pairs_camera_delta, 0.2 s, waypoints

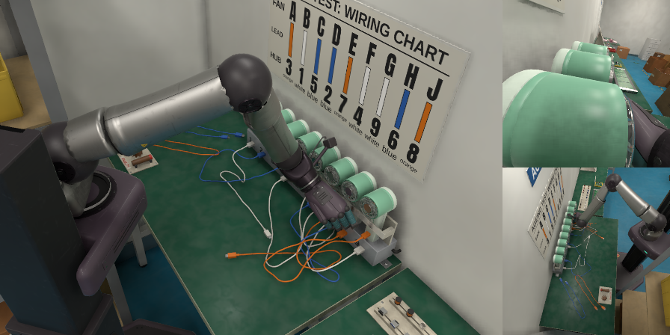R 245 135 1104, 49 58 65, 40 51 -76, 14, tips 17 27 106, 17 67 107, 7 43 73, -10 41 62, -21 39 57. Base. Camera 901, 1 -75 -66

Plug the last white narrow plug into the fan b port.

position x=-32 y=-4 z=-28 rotation rx=+0.0 ry=+0.5 rz=+0.5 grip=-1 thumb thumb_x=-1 thumb_y=-1 thumb_z=+0 index index_x=+0 index_y=+0 index_z=+0 middle middle_x=+0 middle_y=+0 middle_z=+0 ring ring_x=+0 ring_y=+0 ring_z=+2 little little_x=+0 little_y=+0 little_z=+2 | base forward=+0 left=+0 turn_left=+0.0
